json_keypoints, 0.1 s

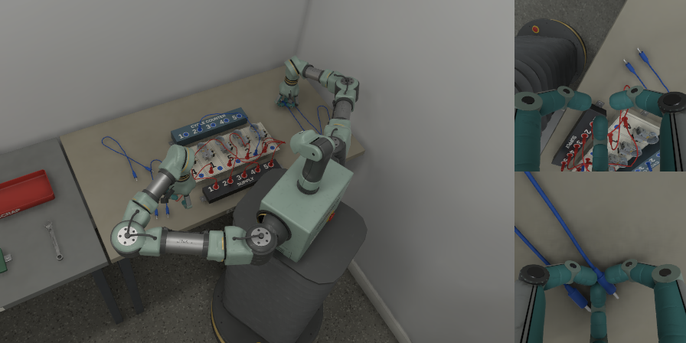R 426 -613 2, 1 1 -100, 100 9 1, 10, tips 0 -13 131, 13 7 132, -11 4 131. L 383 167 186, 0 0 -100, 81 58 0, 24, tips 0 20 133, 17 -10 132, -17 -10 133. Base. Camera -176 767 1540, 26 -52 -81, -81 -58 11
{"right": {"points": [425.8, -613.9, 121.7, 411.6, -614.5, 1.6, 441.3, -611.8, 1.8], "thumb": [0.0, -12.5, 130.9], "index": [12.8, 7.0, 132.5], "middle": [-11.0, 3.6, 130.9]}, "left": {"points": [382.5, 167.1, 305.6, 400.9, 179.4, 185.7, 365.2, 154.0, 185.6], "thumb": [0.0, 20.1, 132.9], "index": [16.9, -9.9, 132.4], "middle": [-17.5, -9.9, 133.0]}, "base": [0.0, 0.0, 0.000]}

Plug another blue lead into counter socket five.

{"right": {"points": [425.2, -614.2, 150.7, 415.9, -614.5, 30.6, 435.8, -612.6, 30.7], "thumb": [0.0, -9.0, 128.8], "index": [3.8, 2.1, 127.4], "middle": [-4.2, 2.2, 127.4]}, "left": {"points": [382.5, 167.1, 305.7, 400.9, 179.4, 185.7, 365.1, 153.9, 185.7], "thumb": [0.0, 20.3, 133.0], "index": [16.9, -10.3, 133.1], "middle": [-17.7, -10.0, 133.1]}, "base": [0.1, 0.0, 0.000]}
